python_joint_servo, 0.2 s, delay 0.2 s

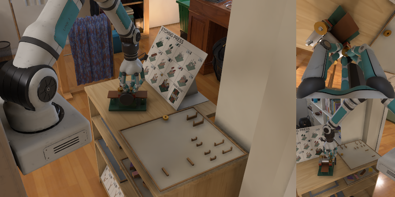R joints -26 46 95 0 39 160, 566 249 124, 0 0 -100, -70 -71 0, 33, tips 0 -26 146, 13 2 138, 11 21 146, -17 17 146, -25 -8 146. Torso joints 742. Base. Camera -127 -704 842, 53 64 -55, 77 -64 -1
arm.servo_j([-0.454, 0.801, 1.665, 0.003, 0.675, 2.799])
arm.gripper.move(0.033)
arm.move_thumb(0.000, -0.026, 0.146)
arm.move_index(0.013, 0.002, 0.138)
arm.move_middle(0.011, 0.021, 0.146)
arm.move_ring(-0.017, 0.017, 0.146)
arm.move_little(-0.025, -0.008, 0.146)
torso.move(0.742)
base.move(0.000, 0.000, 0.000)

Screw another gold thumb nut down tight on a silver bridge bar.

arm.servo_j([-0.438, 0.754, 1.677, 0.000, 0.709, 2.717])
arm.gripper.move(0.034)
arm.move_index(0.042, -0.020, 0.152)
arm.move_middle(0.013, 0.021, 0.147)
arm.move_ring(-0.015, 0.020, 0.147)
arm.move_little(-0.025, -0.007, 0.147)
